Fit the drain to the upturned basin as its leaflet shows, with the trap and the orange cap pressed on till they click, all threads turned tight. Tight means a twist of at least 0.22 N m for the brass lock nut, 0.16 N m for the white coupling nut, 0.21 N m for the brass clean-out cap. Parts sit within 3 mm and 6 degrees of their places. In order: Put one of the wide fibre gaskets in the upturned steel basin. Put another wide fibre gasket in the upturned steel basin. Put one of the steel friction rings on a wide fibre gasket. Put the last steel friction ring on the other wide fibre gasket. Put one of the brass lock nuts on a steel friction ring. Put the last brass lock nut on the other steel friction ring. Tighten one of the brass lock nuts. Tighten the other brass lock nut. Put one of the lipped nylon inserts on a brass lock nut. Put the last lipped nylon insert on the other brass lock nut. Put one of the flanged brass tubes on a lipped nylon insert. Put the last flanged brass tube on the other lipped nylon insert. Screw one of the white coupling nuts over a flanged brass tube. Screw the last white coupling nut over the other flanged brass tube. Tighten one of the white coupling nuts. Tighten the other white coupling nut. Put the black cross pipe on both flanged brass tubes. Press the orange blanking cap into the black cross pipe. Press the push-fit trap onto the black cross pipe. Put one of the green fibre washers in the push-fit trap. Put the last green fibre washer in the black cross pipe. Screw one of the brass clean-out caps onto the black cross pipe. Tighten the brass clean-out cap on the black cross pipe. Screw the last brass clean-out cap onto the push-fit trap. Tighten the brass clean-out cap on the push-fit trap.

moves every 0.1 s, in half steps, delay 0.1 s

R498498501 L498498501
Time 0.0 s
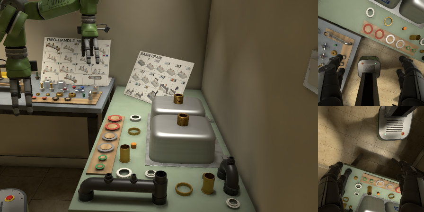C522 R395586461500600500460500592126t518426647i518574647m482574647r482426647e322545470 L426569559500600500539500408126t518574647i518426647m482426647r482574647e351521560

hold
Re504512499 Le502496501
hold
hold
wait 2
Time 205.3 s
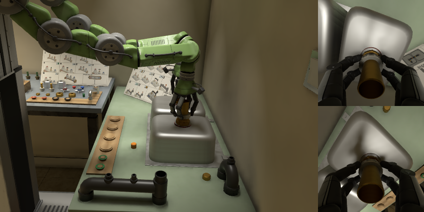C522 R531612514500600500420500440043t519470646i518529646m482528646r482471646e458545488 L530612574500600500481500598043t519529646i518470646m482470646r482530646e453554568

R497496495500618500500 L498496499502616501500
R497496495500618500500 L499496498501616498500
R497496495500616500500 L499496498501616498500
R497496495500616500500 L499496498500616500500
R497496495500618500500 L499496498500616500500
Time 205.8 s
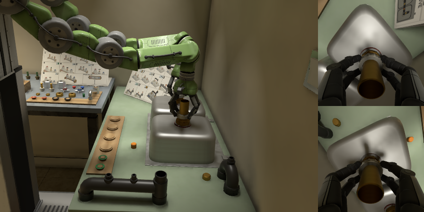C522 R531612515500600500411500545043t519470646i518529646m482528646r482471646e458547488 L530612574500600500578500562043t519529646i518470646m482470646r482530646e453552568

R495498494500618500500 L499496498501616498500
R495496494500618500500 L497496497501616498500
R495496494500618500500e504500499 L497496497500616500500e506476500
R495498494500618500500 L497496497500616500500
R495496494500616500500 L497496497501616498500
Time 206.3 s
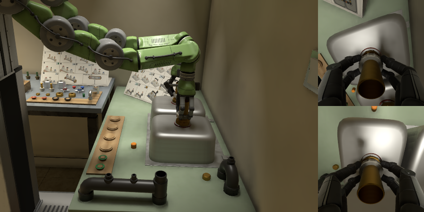C522 R532612514500600500501500600043t519471646i518530646m482529646r482472646e458549488 L530612574500600500591500459043t519529646i518470646m482470646r482530646e453549568

R495496496500616500500 L497496497501616498500
R495498496500618500500 L497496497500616500500
R495496496500618500500 L499496498500616500500
R495496496500616500500 L498496499500616500500
R497496497500608500500 L496496499501608498500
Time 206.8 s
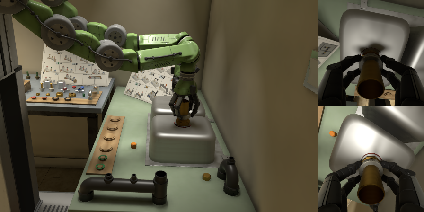C522 R532612514500600500590500544043t519471646i518530646m482529646r482472646e458549488 L530612574500600500505500400042t519529646i518470646m482470646r482530646e453545568

R497496497500568500500 L497496497501568498500
R497496497500524500500
hold
L498496499500500500500
hold
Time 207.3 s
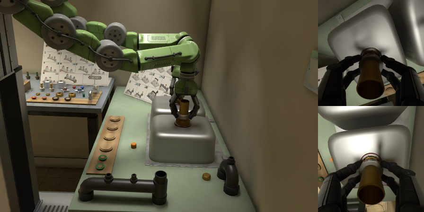C522 R532612514500600500600500493043t519471646i518530646m482529646r482472646e458549488 L530613574500600500454500411042t519529646i518470646m482470646r482530646e453543568

hold
Rt499506499i500491498m500491498r500507499 Lt500495499i500509498m500510498r500491498
Rt500502500i500497500m500497500r500503500 Lt500498500i500503500m500503500r500497500
Rt500499500i500501500m500501500r500499500 Lt500501500i500499500m500499500r500501500
R497496497500492500500t500499500i500502500 L497496497500492500500t500501500r500501500
R497498497500454500500t500498500i500502500m500502500r500498500 L497498497500450500500t500502500i500498500m500498500r500501500
R497498497500412500500t500498500i500502500m500503500r500498500 L496498499500408500500t500502500i500498500m500498500r500502500
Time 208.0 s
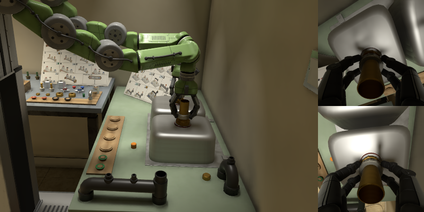C522 R532612514500600500600500496046t519469646i518531647m482530647r482470646e458549488 L530612574500600500456500410046t519531646i518469646m482468646r482532647e453543568

R495498496500392500500t500495500i500505500m500507500r500494500 L496498499500388500500t500505500i500495500m500495500r500505500
R496498499500388500500t500494500i500505500r500494500 L496498499500384500500i500495500
R496498499500386500500t500496500 L497498497500384500500t499504500
R496498499500386500500i500502500 L496500499500382500500
R496500499500388500500 L496498499500382500500
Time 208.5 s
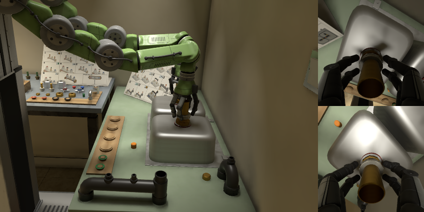C522 R532612514500600500561500579058t519463646i518536646m482536647r482464646e458549488 L530612574500600500552500415055t519536646i518464646m482464646r482536647e453547568

R496498499500388500500 L498498499500384500500
R497496497500388500500 L499498498500384500500
R497498497500388500500 L496498499500384500500
R496498499498388499500 L496498499500384500500
R496498499498388499500 L498498499500384500500
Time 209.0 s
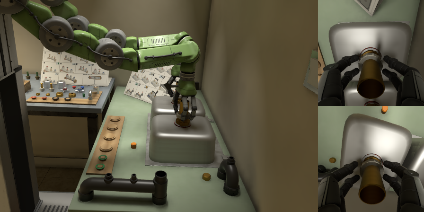C522 R532612514500600500460500592058t519463646i518537646m482537647r482463646e458548488 L530612574500600500600500509057t518537646i518464646m482463646r482537647e453551568

R496498499500388500500 L499498498500384500500
R496498499500388500500 L497498497500384500500
R497496497500388500500 L496498499500384500500
R497498497500388500500 L498496499500382500500
R497498497500388500500 L498496499500382500500
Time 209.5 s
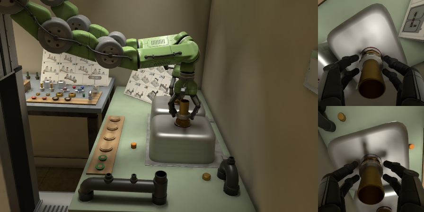C522 R531612514500600500400500510058t519463646i518537646m482537647r482463646e458546488 L530612574500600500538500593057t518537646i518464646m482463646r482537647e453554568

R496498499500388500500 L496498499500392500500t500497500i500503500m500503500r500497500
R498498499500386500500 L496498499500434500500t500492500i500508500m500508500r500492500
R496498499500394500500t499503500i500497500m500497500r500503500 L496498499500476500500t500488500i500512500m500512500r500488500
R496496499501436498500t499508500i500492500m500492500r500508500 Lt500488500i500512500m500512500r500488500
R497496497501478498500t500512500i500488500m500488500r500512500 Lt500499500i500502500m500502500r500498500
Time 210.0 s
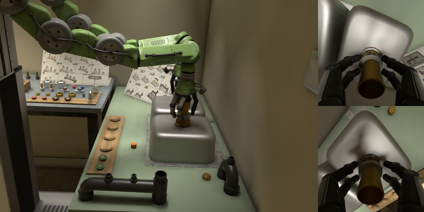C522 R531612514500600500442500419058t519463646i518537646m482537647r482463646e459544488 L530612574500600500464500593045t518530647i518469647m482469647r482531647e453555568

R497498497t500512500i500488500m500488500r500512500 L499498498500502500500t500496498i500507498m500506498r500494498
Rt500501500i500499500m500499500r500502500 L499500498500508500500t500493497i500512496m500512496r500489496
R497500497t500503498i500496498m500495498r500506498 L496498499500538500500i500511497m500510497r500490497
R497500497500510500500t500507497i500490496m500489496r500511496 L496498499500572500500t500492498i500511497m500510497r500489497
R497500497500546500500i500489497r500512497 L498498499500586500500
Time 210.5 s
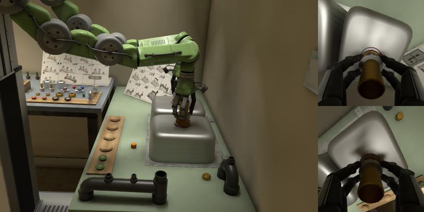C522 R532612514501600500450500413044t518470647i518529647m482530647r482469647e458544488 L530612574500600500476500597042t518529646i518471646m482471646r482529646e453554568

R497498497500584500500 L496498499500590500500
R497498497500602500500i500491498 L496498499500590500500
R497498497500606500500 L499498498500590500500
R497498497500606500500 L497496497501590498500
R497498497500608500500 L496496499501584498500
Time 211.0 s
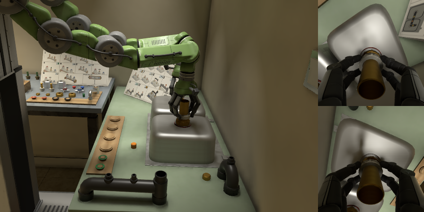C522 R531612514500600500405500469041t519471646i518528646m482528646r482470646e458546488 L530613574500600500556500583042t518529646i518471646m482471646r482528646e453553568

R497498495500608500500 L498498499500552500500
R497498495500600500500 L498496499500518500500
R497498495500562500500
hold
hold
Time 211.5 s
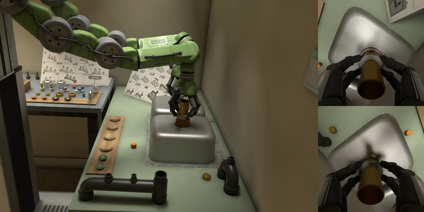C522 R531612514500600500415500553041t519471646i518528646m482529646r482471646e458547488 L530613574500600500584500554042t518529646i518471646m482471646r482528646e453552568

R497498497500500500500
hold
hold
R497498495501524498500 L496496499500526500500
R497498495501550498500 L496496499500550500500
R497498495500558500500 L498498499500558500500t500494499m500510498r500491498
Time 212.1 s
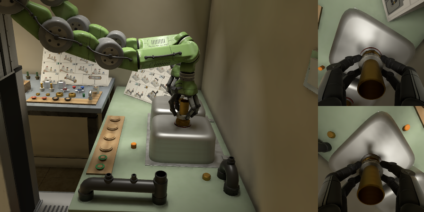C522 R531612514500600500424500564041t519471646i518529646m482529646r482471646e458548488 L530613574500600500591500542042t518529646i518471646m482471646r482528646e453552568

R497498497500560500500 L498498499500560500500
R497498497500562500500t500505499i500491498r500509498 L496496499500560500500
R497498495500562500500 L498496499501560498500
R497498495500560500500 L498498499501562498500
R499498498501562498500i500492499m500489498 L498498499500562500500
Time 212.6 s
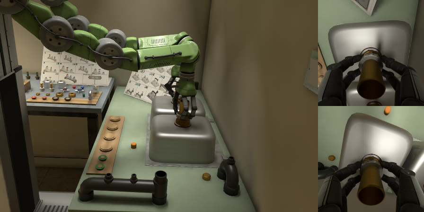C522 R531612514500600500469500595040t519472646i518528646m482532646r482470646e458548488 L530613574500600500599500488042t519529646i518471646m482471646r482529646e453551568

R503496497501564498500e504500501 L498498499500560500500i500510498m500508499e506478500
R505496497501558498500t500502500i500496500m500487498 L499498498500556500500
R501498496500538500500i501493498m501486497 L499498498500536500500
Rm501488498 L499498498500516500500
Rr501508498 Li501510498m501510498r501489498
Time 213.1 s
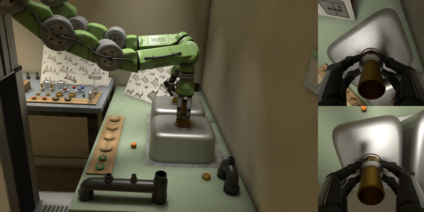C522 R531612514500600500512500599042t519471646i518529646m482531646r482472646e458549488 L530613575500600500585500448040t520528646i518471646m482470647r482530646e453548568

L497498497
Rt500504499i500493499m500491499r500506499 Lt499497499i501507498m501508498r501492498
Rt500501500i500498500m500497500r500502500 Lt500499500i500502500m500503500r500497500
Rt500499500i500501500m500501500r500499500 Lt500501500i500499500m500499500r500501500
Rt500499500i500501500m500501500r500499500 Lt500501500i500498500m500499500r500501500
Rt500498500i500502500m500502500r500498500 Lt500502500i500498500m500498500r500502500
Rt500497500i500502500m500502500r500498500 Lt500503500i500498500m500498500r500502500
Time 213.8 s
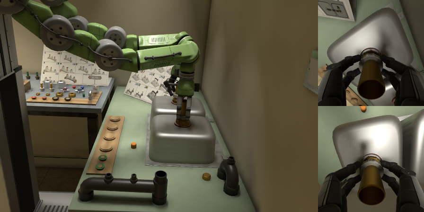C522 R531612514500600500513500599046t519469646i518531647m482533647r482470646e458549488 L530612574500600500585500447043t520529646i518469646m482468647r482532647e453548568

Rt500494500i500505500m500505500r500494500 Lt499507500i500494500m500494500r500505500
Ri500506500m500505500r500494500 Lt499508500i500493500
Ri500506500m500503500 Lt499505500m500496500
Ri500503500 Lt499502500i500498500
Ri500501500m500499500
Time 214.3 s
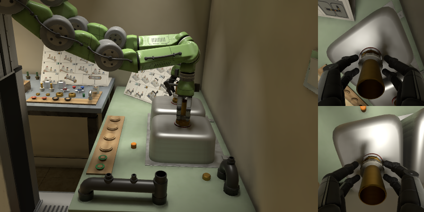C522 R532612514500600500513500599058t519464646i518538647m482538647r482464646e458549488 L530613574500600500584500446058t519537646i518463646m482463647r482536647e453548568

Ri500499500
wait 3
R496480499 L498482499
R496458499 L496462499
R496428499 L496432499
R495408496500498500500 L494410498
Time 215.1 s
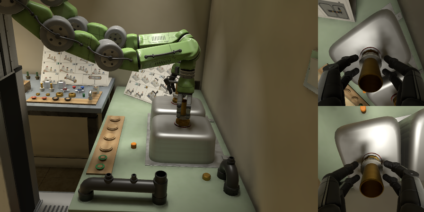C522 R531608514500600500513500599058t519463646i518537647m482537647r482464646e458549488 L530609574500600500584500446058t519537646i518463646m482463647r482537647e453547568

R490412486 L491410503
R480434471499496502500 L478428512
R462466440499496502500 L453458532
R445494412500496500500 L430486550
R432518394 L411512565
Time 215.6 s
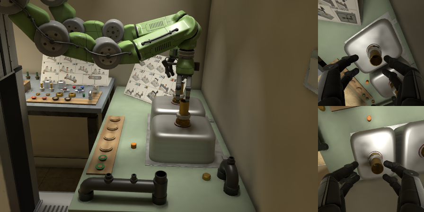C522 R527590507501600500511500599058t519463646i518537647m482537647r482464646e456548484 L526590578501600500584499446058t519537646i518463646m482463647r482537647e449540569

R427532388499496502500 L403530571
R427540388 L400542574
R431544389499496502500 L403544573
R433546390498496501500 L405546573
R434548388497496503500 L405546573
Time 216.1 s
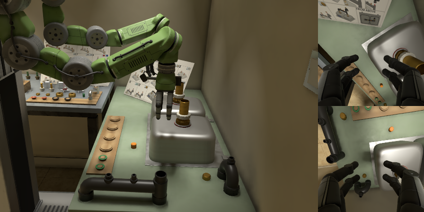C522 R509598479501600501508499600058t519463646i518537647m482537647r482464646e436563469 L501597597501600499584499446058t519537646i518463646m482463647r482537647e428550575

R431548389499496504500 L411544567
R431550391499496502500 L419538559
R434554394498496501500 L441528543
R437560397498496501500 L463518526
R444570410 L484508512
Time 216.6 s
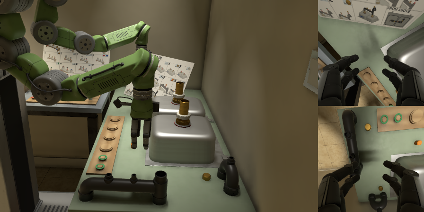C522 R490611450501600500504500600058t519463646i518537647m482537647r482464646e417572460 L479608614501600499584499446058t519537646i518463646m482463647r482537647e413557577

R454574425498498499500 L495502503502500501500
R470560453498496499500
R486542479
R495520494
hold
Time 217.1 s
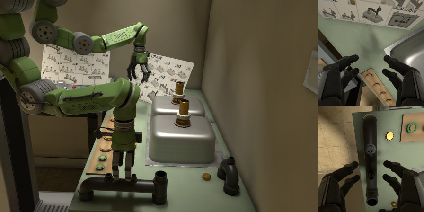C522 R480628433500600500501500600058t519463646i518537647m482537647r482464646e408579458 L477609616500600500584500446058t519537646i518463646m482463647r482537647e412557576

R498500501
hold
hold
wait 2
L500498500
R500498500 L499498502
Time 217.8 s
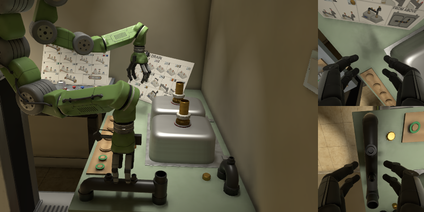C522 R480629433500600500501500600058t519463646i518537647m482537647r482464646e408579458 L477609616500600500584500446058t519537646i518463646m482463647r482537647e412557576

L499500502
hold
hold
hold
R499510502
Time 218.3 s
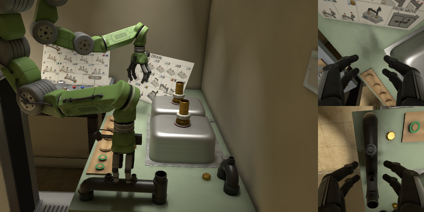C522 R480629433500600500501500600058t519463646i518537647m482537647r482464646e408579458 L478609616500600500584500446058t519537646i518463646m482463647r482537647e412557577

R499524504
R499540502500498500500
R500548500t500503500i500497500m500497500r500503500
R498540499t500508500i500492500m500492500r500508500
R498526501t500512500i500488500m500488500r500512500
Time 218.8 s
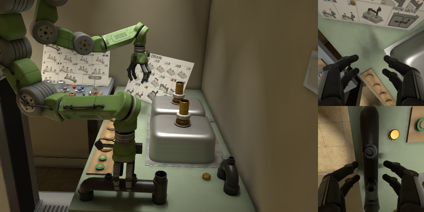C522 R480638434500600500500500600056t519465646i518536647m482536647r482464646e408581458 L478609616500600500584500446058t519537646i518463646m482463647r482537647e412557577

Rt500512500i500488500m500488500r500512500
R498502499t500510500i500488500m500489500r500511500
Rt500505498i500491497m500490497r500509497
Rt500515494i500475490m500475490r500523491
Rt500525488i500462481m500462481r500536482
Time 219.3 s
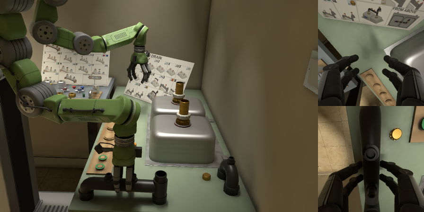C522 R480640434500600500500500600037t519474647i518527647m482527647r482474647e407581459 L478609616500600500584500446058t519537646i518463646m482463647r482537647e412557577

Rt500526488r500537482
hold
Rt500525489
R498496499
R498486499500504500500
R497476503500512500500
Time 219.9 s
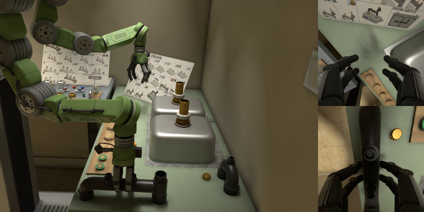C522 R480640434500600500500500600034t519475646i518525646m482525646r482475646e407581459 L478609616500600500584500446058t519537646i518463646m482463647r482537647e412557577

R488474517500518500500
R478476539500522500500
R474470572500524500500
R480462594500526500500
R503462601502526501500
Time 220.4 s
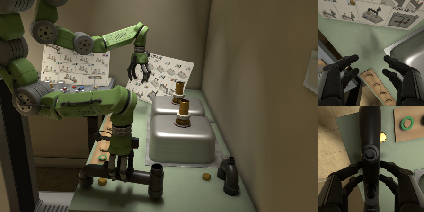C522 R477634443500600499517501598034t519475646i518525646m482525646r482475646e402581461 L478609616500600500584500446058t519537646i518463646m482463647r482537647e412557577

R528464594502524501500
R533474569502520501500
R526486539502514501500
R512492516502508499500
hold
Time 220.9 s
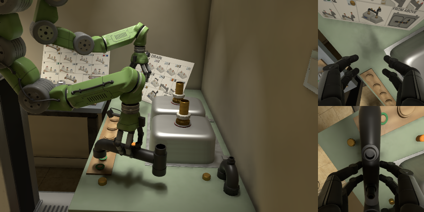C522 R482627463500600499537501593034t519475646i518525646m482525646r482475646e407580464 L478609617500600500584500446058t519537646i518463646m482463647r482537647e412557577

R498496499
R498498499
B501500500
B508500500
B520500500
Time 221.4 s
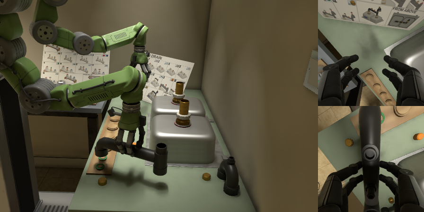C522 R482626464500600500538500592034t519475646i518525646m482525646r482475646e407580464 L478609616500600500584500446058t519537646i518463646m482463647r482537647e412557577

B532500500
B540501500
B542501500
B538500500
B527500500
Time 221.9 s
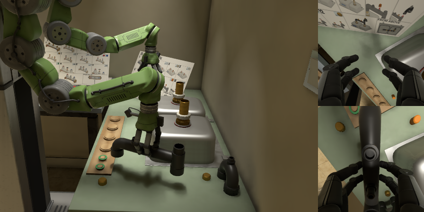C522 R500627465500600500538500592034t519475646i518525646m482525646r482475646e424580465 L495609617500600500584500446058t519537646i518463646m482463647r482537647e429557577

B513500500
hold
hold
hold
hold
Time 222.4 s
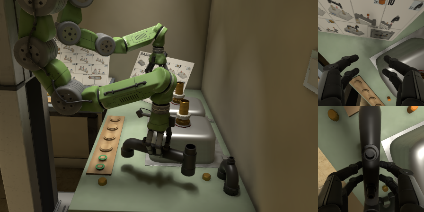C522 R506626465501600500538499592034t519475646i518525646m482525646r482475646e431580465 L501609617501600500584500446058t519537646i518463646m482463647r482537647e436557577

hold
hold
hold
hold
hold
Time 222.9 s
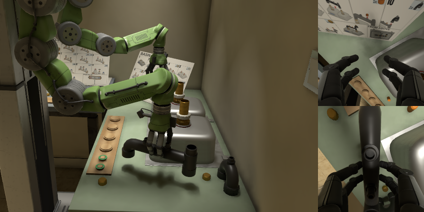C522 R508627465500600500538500593034t519475646i518525646m482525646r482475646e431580465 L503609617500600500584500446058t519537646i518463646m482463647r482537647e437557577

R496484507500508500500
R496470522500518500500
R493452550500528500500
R486440579500534500500
R484434600500538500500
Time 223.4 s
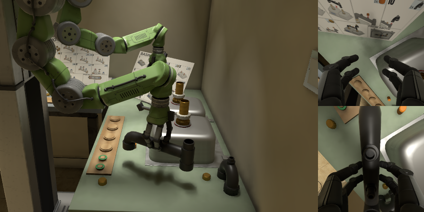C522 R506621471500600500549500587034t519475646i518525646m482525646r482475646e432579466 L502609617500600500584500446058t519537646i518463646m482463647r482537647e437557577

R485432610500538500500
R490432616502538501500
R493434619502538501500
R498436618502538501500
R502436618502538501500
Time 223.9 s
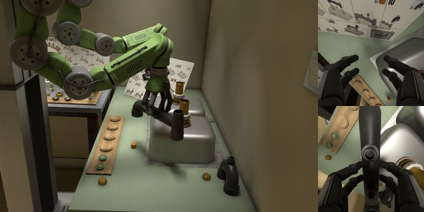C522 R504603500500600499577500564034t519475646i518525646m482525646r482475646e437568473 L502609617500600500584500446058t519537646i518463646m482463647r482537647e437557577

R508436617502538501500
R513436617502536499500
R517436616502536499500
R520438615502538499500
R524448608502538499500
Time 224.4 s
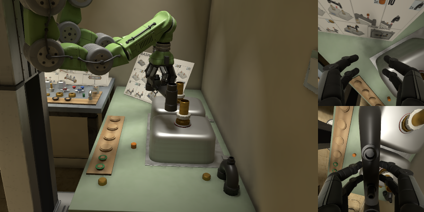C522 R507587533500600499594500534034t519475646i518525646m482525646r482475646e450552490 L502609617500600500584500446058t519537646i518463646m482463647r482537647e437557577

R523458595502536499500
R518478566502530499500
R510496536502524499500
R502500513
R498496501502504499500
